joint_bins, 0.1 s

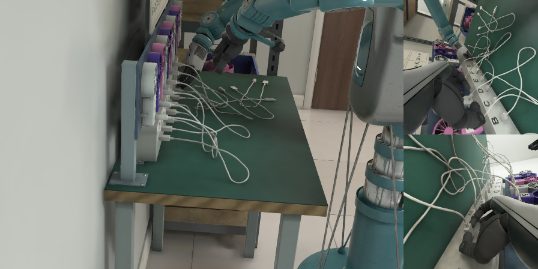R joints 87 20 -128 46 4 33 34, 649 -140 41, 56 12 -82, -20 98 1, 5, tips 18 32 107, 20 60 108, 7 45 62. L joints 112 60 -120 122 61 -29 -9, 498 191 201, 48 12 -87, -22 97 1, 18, tips 17 -24 106, 17 -70 108, 7 -44 75. Torso joints 293. Base. Camera 309 1539 605, 14 -91 -39, -98 -18 6

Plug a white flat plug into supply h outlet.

127 126 128 122 128 131 128 0 128 128 128 128 128 128 128 128 128 128 128 128 128 128 128 128 47 128 128 128 128 128 128 128 128 128 128 128 128 128
